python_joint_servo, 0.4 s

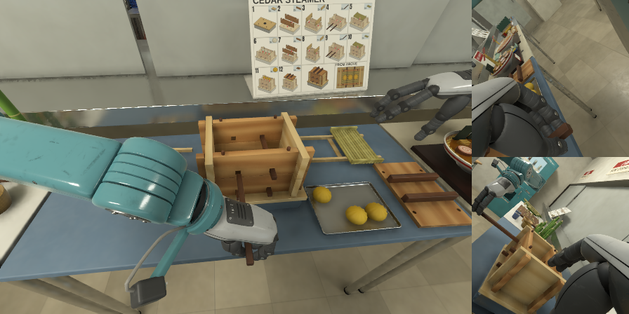R joints 109 76 -91 76 150 -84 -78, 483 -377 257, 8 40 -91, 18 90 41, 96, tips 15 -12 123, 24 101 126, 7 106 126. L joints 104 25 -92 134 73 -53 27, 304 -41 151, 3 -3 -100, -4 100 -3, 7, tips 15 -36 125, 25 -58 125, 7 -59 125. Torso joints 242. Base. Head -5 45. Camera 177 -8 499, 71 -7 -70, -9 -100 0
right.servo_j([1.903, 1.318, -1.582, 1.328, 2.613, -1.461, -1.353])
right.gripper.move(0.096)
right.move_thumb(0.015, -0.012, 0.123)
right.move_index(0.024, 0.101, 0.126)
right.move_middle(0.007, 0.106, 0.126)
left.servo_j([1.809, 0.438, -1.604, 2.340, 1.277, -0.918, 0.473])
left.gripper.move(0.007)
left.move_thumb(0.015, -0.036, 0.125)
left.move_index(0.025, -0.058, 0.125)
left.move_middle(0.007, -0.059, 0.125)
torso.move(0.242)
base.move(0.000, 0.000, 0.000)
head.move(-0.095, 0.778)

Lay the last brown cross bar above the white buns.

right.move_index(0.024, 0.105, 0.124)
left.servo_j([1.809, 0.445, -1.603, 2.311, 1.297, -0.911, 0.438])
left.gripper.move(0.000)
left.move_thumb(0.015, -0.049, 0.121)
left.move_index(0.024, -0.053, 0.123)
left.move_middle(0.006, -0.052, 0.121)
head.move(-0.096, 0.779)
